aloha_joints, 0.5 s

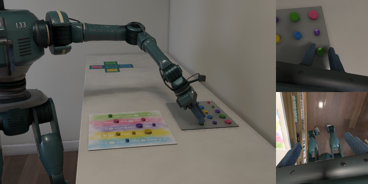R joints 113 28 -85 112 -65 96 -94, 347 -61 281, 0 0 -100, 0 -100 0, 110. L joints 87 78 -111 78 -121 47 68, 486 644 35, 38 44 -82, 75 -66 0, 34. Torso joints 420. Base. Camera 1334 -53 510, -85 42 -33, 45 90 0
[1.512, 1.362, -1.934, 1.357, -2.118, 0.819, 1.193, 0.31, 1.976, 0.486, -1.492, 1.954, -1.136, 1.678, -1.635, 1.00, 0.420, 0.000, 0.000, 0.000]

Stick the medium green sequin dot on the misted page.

[1.488, 1.349, -1.940, 1.343, -2.126, 0.794, 1.213, 0.31, 1.976, 0.487, -1.492, 1.954, -1.136, 1.678, -1.635, 1.00, 0.420, 0.000, 0.000, 0.000]
